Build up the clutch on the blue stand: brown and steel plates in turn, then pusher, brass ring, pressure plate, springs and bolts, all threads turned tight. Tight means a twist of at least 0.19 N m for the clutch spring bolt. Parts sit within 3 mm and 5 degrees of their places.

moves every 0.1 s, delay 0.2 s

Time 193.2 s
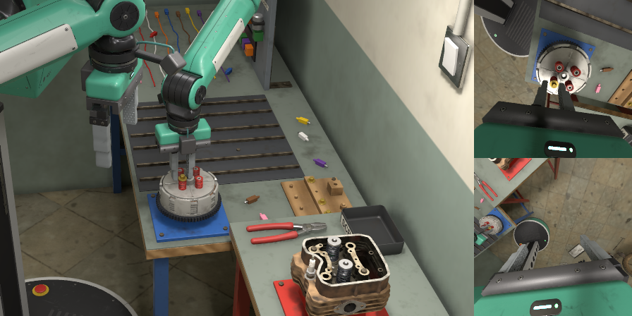C534 R466663493500600500480500402110e385634454 L484756602500600500594500534023e519658676

L499499501499446500500
L500499500500446500500
L499500501500446501500
L499500501500446500500
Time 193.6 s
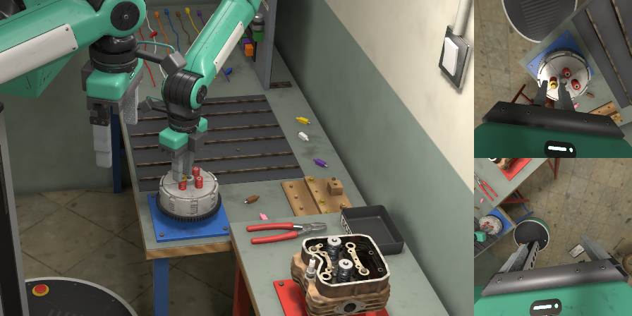C534 R466663493500600500480500402110e385634454 L484756602500600500550500587023e518664680

L499500501500445500500
L500499501500445500500
L500499502500445500500
L499499501500446500500e494518507
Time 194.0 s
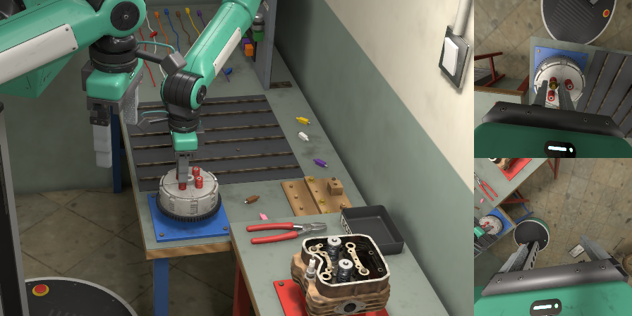C534 R466663493500600500480500402110e385634454 L484756602500600500472500596023e516673685

L499500501500447500500
L499500501500446500500
L499500501500445500500
L499499501500446500500
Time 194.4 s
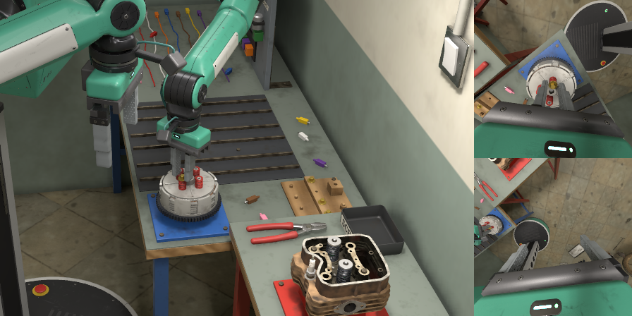C534 R466663493500600500480500402110e385634454 L484756602500600500411500546023e513682688

L500499501500446500500
L500499501499446500500e490519506
L499500501500446500500
L499500501500446500500
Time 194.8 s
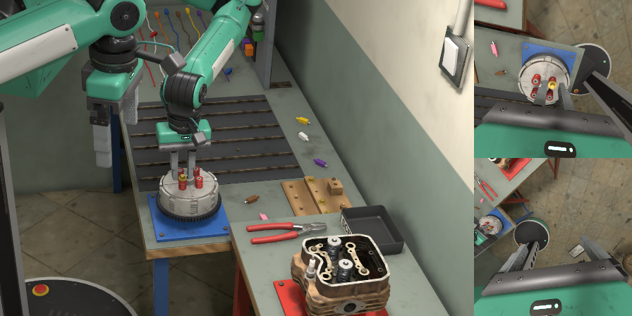C534 R466663493500600500480500402110e385634454 L484756602500600500405500468023e509691691

L499500501500446500500
L499499501500446500500
L499499501500446501500
L499499501500446501500e486520502
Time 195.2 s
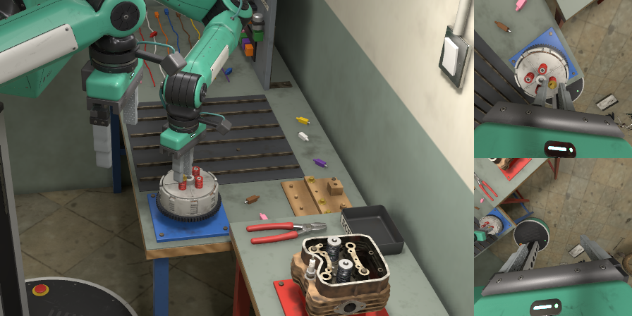C534 R466663493500600500480500402110e385634454 L484756602500600500458500409023e504700693

L500500501500446500500
L500500501500446500500
L499500501500450500494
L499500501500468500500
